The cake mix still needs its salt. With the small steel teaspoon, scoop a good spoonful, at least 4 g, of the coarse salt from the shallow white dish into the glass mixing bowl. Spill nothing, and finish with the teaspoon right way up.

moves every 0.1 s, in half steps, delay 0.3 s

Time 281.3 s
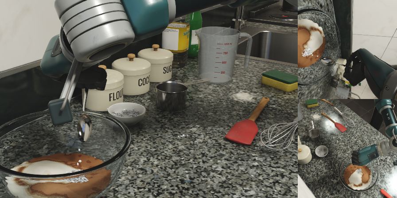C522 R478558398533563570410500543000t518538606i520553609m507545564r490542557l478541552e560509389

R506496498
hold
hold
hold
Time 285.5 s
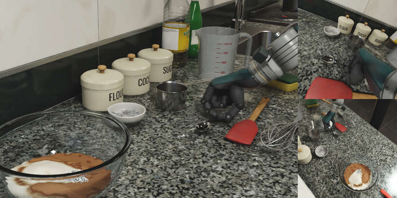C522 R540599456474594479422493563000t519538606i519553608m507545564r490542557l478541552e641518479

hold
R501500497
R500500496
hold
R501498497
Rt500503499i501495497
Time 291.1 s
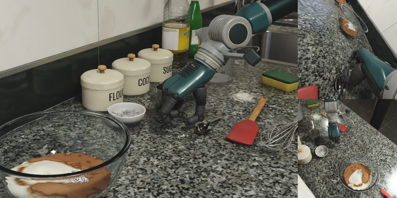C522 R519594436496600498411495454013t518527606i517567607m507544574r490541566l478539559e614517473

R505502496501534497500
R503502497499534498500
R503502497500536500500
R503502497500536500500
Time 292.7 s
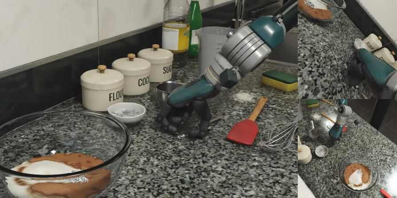C522 R520600436498600500404498528013t518527606i517567607m507544574r490541566l478539559e609518471

R501502497
R502504499
hold
R504500499
R503500497
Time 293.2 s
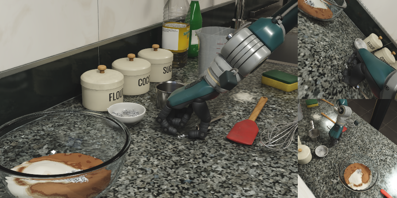C522 R520600436498600500404498528013t518527606i517567607m507544574r490541566l478539559e609518471

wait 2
R502500499
Rt500504500i500496500
Rt500505500
Ri500496500
Ri500496500
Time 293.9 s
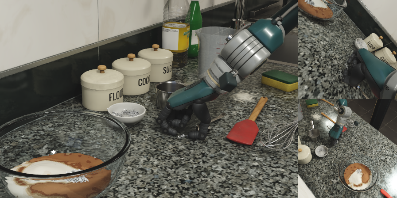C522 R520601436498600500404498528013t517527606i518567607m507544574r490541566l478539559e608519471

Ri500496500
Rt500502500i500496500
Rt500503500i500496500
Rt500503500i500496500
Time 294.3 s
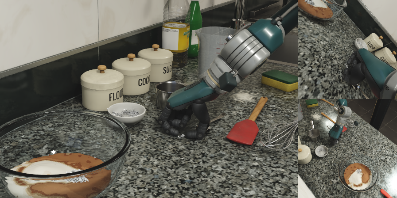C522 R520601436498600500404498528005t517532606i518562607m507544574r490541566l478539559e608519471

Rt500503500i500496500
Rt500503500i500496500
Ri500496500
Rt500503500i500496500
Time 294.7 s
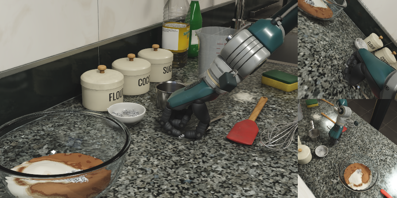C522 R520601436498600500404498528001t517535606i518557607m507544574r490541566l478539559e608519471

Rt500503500i500496500
Rt500504500i501496500
Rt500504500i501496500
Rt500504500i501496499
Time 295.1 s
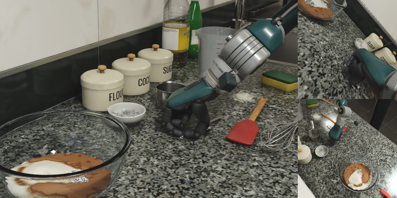C522 R520601436498600500404498528000t518538606i519553607m507544574r490541566l478539559e608519471

Rt500504500
Rt500505500
hold
R504500499t500505499
R502500499t501506499
Rt501503498m500500499r500500499
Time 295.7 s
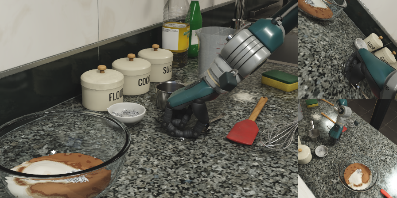C522 R520601436498600500404498528000t517541607i520551608m507544574r490541566l478539559e608518471

Rt501505496i500495496m500500497r500500497l501500497
R502500499
R502498499m500500497r500500497
Ri501495497m500500497r500500497l500500498
Rm500500497l500500498
Rm500500497r500500497l500501498
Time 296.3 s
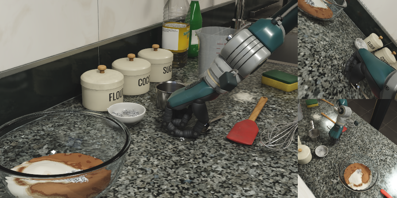C522 R520601436498600500404498528000t517542607i519551608m507544572r490541564l479539557e608518471

Rm500500497r500500497l500501498
Rm500500497l500501498
Rm500500497r499501498l500501498
Rm500501498
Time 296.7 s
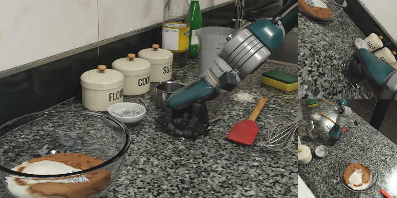C522 R520601436498600500404498528000t517542607i519551608m507544568r490540560l479540554e609518471

Rr500501499
Rr500501499
hold
hold
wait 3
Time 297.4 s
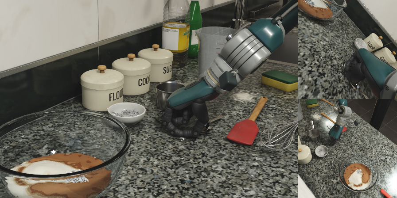C522 R520601436498600500404498528000t517542607i519551608m507545564r490542557l478541552e609518471

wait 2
R504492499
R503486497
R501480497
R502476499
R502472499
R502472499
R504480499t501504498i500497498m500500501r500500501l500500501
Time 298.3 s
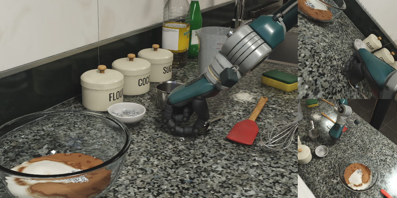C522 R520598436498600500404498528000t517541607i519551608m507545564r490542557l478541552e609518471

Rt501503498i501498498m500499502r500500502
Rm500499503l501499502
Ri501498499r500500502
R501500497t501502498
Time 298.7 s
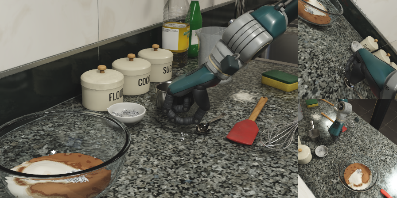C522 R520593436498600500404498528000t517541607i519551608m507545564r490542557l478541552e611517472

R500504494501494504500t501499499i500501500m500500502r500500502l500500502
R501512491502486506500t500493500i499507500m499500505l500500503
R502518489502478506500t500490501i499511500m499500506r500501503l500500503
R500522489503474507500i498509500m500500505r500500502
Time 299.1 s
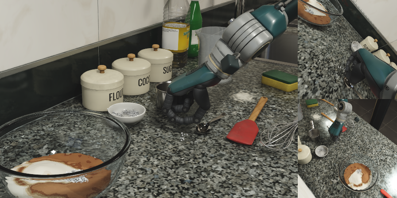C522 R520593436498600500404498528000t517541606i520552608m507544567r490542560l479540554e611517472

R499522492500482506500t500495500r500500502l500500502
R502518495m500500501
R502514495501498502500r500499502
R501508497t501500500l500499501
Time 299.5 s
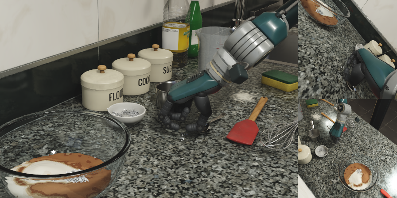C522 R519597434493600502401493514005t517532607i519562608m506544573r490542563l479540557e611518472

R502504499500500500500
Rt500501500r500499501
hold
Rl501500500
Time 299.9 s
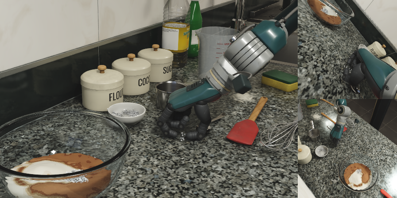C522 R519600433492600502401492510007t517531606i518563608m506544574r490541565l478540559e610519472

hold
R504500499
R506502498500498500500
R504504499
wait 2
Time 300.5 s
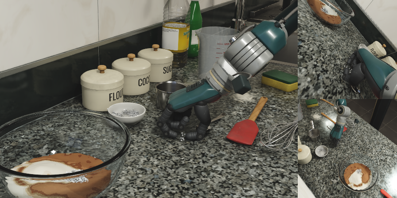C522 R519601434492600501401492510006t517532606i518563608m506544574r490540566l479539559e610519472

hold
Rt501499502
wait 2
R504502499
Rt500498502
hold
Rt500499501i500499500
R502502499499500498500t500503500i501496500
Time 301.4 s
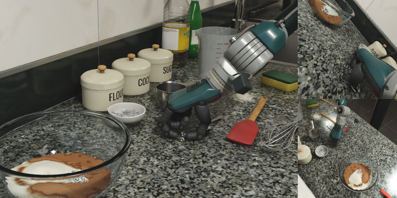C522 R519601434492600501401492509005t518533606i518563608m506544574r490540566l479539559e611519472

R502502499498502494500
Rt500503500i500496500
Ri500496500
Ri500496500
Rt500502500i501495500
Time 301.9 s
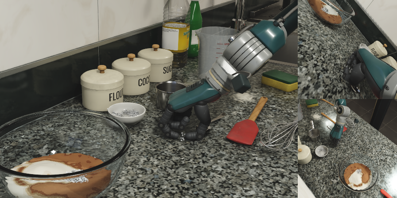C522 R519601434494600500401494510002t518535606i519560608m506544574r490540566l479539559e610519472

Ri501495500
Rt500503500i500495500
Ri500496500
Rt500503501i500496500
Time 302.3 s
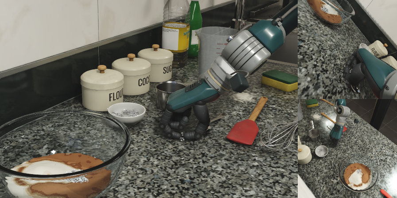C522 R519601434495600500401495510000t518537606i519556608m506544574r490540566l479539559e610519472

Rt500503500i501496499
Rt500504500i501496499
R503502497t500504500
Rt500504500
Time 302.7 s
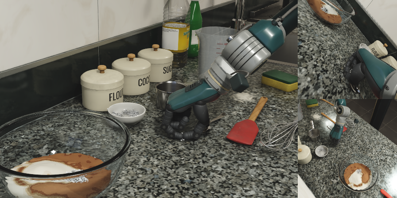C522 R519601434495600500401495510000t518539606i519551608m506543574r490540566l479539559e610519472

Rt500505500
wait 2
Rt501506499i500497498
hold
Ri500499499
Rt501502498i500497498
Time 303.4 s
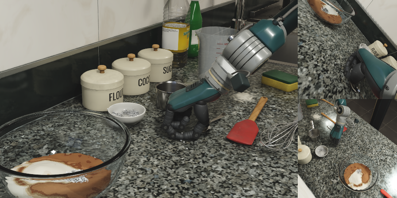C522 R519601433495600500401495510000t516541608i519551609m506544574r490540566l479539559e610519472

Rt502504497i501495497m500500498r500500498l500500498
Rt502505496m500500497r500500497
Ri501495497m500500497r500500497l500500497
Rm500500497r500500497
Rm500500497r500500497l501501498
R504500499t501505498m500500497r500500497l501501498
R502494499m500500497r500500497l500501498
R502488499m500500497r500501498l500500498
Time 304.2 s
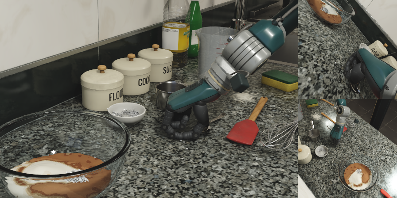C522 R519601433495600500401495510000t517541606i519551608m506544570r490540562l479539556e610519472

R502482499m500500497r500501498l500501498
R504474499
R503466497m500501498r499501499
R501462497r499501499
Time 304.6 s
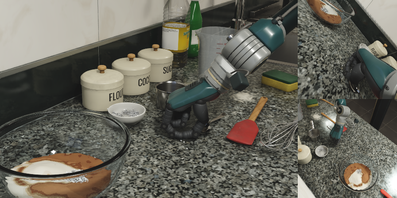C522 R519600434495600500401495510000t517541607i519551608m506544567r490540559l479540554e610518472

R502458499
R501462497
R501480497t501504498i500497498m500500501r500501500
Rt501503498i501498498m500499502r500500501l500499501
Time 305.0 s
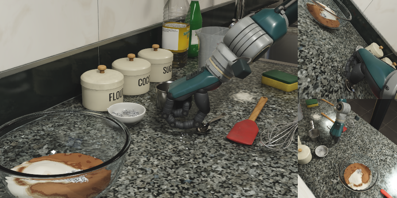C522 R519594434495600500401495510000t517541607i519551608m506545564r490542558l479541552e612517473

Rm500499503r500500502l500499502
hold
R498496501504498499500t501501499i500499499m500500502r500500502
R490494508507494497500t500494501i499506500m500500503r500499503l501500502
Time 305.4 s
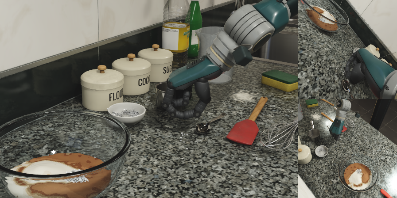C522 R519589434495600500401495510000t517541607i519552608m506545565r490542558l478541553e614516473

R477492517513490495500t500488501i498514501m500500506r500498504l500500502
R461488527521486492500t500486500i498515501m500500502r500498504
R451484533524484491500m500500502r500499503l500500502
R449484534526482490500i499504499m500500503r500500502
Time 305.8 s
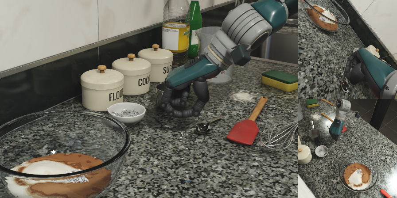C522 R518588435496600503400496508000t517540606i519553607m506544568r490541561l478540555e613516473

R449486534529480491500l500500502
R446490533528480494500r500501501
R442494528526482497500t500501500i500499500e452498469
R438500523524484502500l501499501e446498465
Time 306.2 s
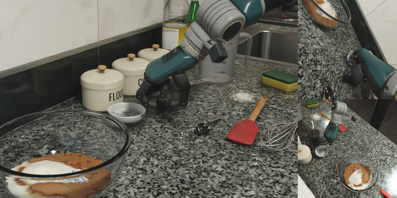C522 R508586442502598519400503496014t517527606i517568608m506544572r490540565l478540557e604517469

R434506518524484506500
R434508518524484508500
R442510515522484507500
R456516512517488504500
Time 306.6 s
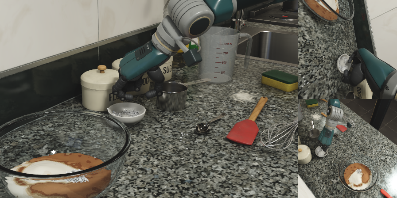C522 R495585450501593538402508484013t517527606i517567608m506544575r490540566l478540559e594517462

R473520508510492505500
R491524503
R502522499
R506516498
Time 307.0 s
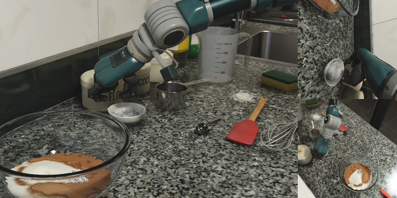C522 R481587454493586551404508474013t517527606i517567608m506544575r490540566l479539559e585519454

R504510499
hold
R503500497
hold
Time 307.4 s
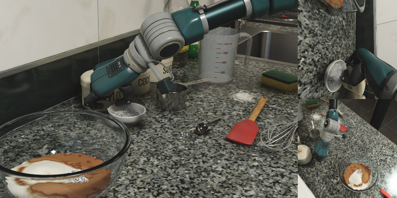C522 R479592455491584553404507473013t517527606i517567608m506544575r490540566l479539559e583521453

hold
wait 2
R506496498
hold
hold
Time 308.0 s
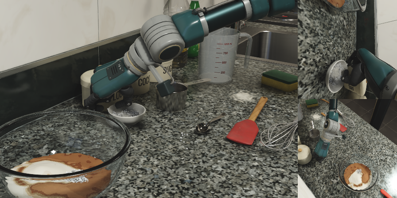C522 R479593455491584553404507473013t517527606i517567608m506544575r490540566l479539559e583522452

hold
R506498500
R511500500
R513500500502502499500
R510498498
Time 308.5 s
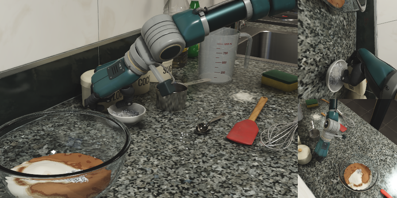C522 R480593455491584553404507473013t517527606i517567608m506544575r490540566l479539559e583522453

R509498497500500500500
R510498498
R510496498
R510492498
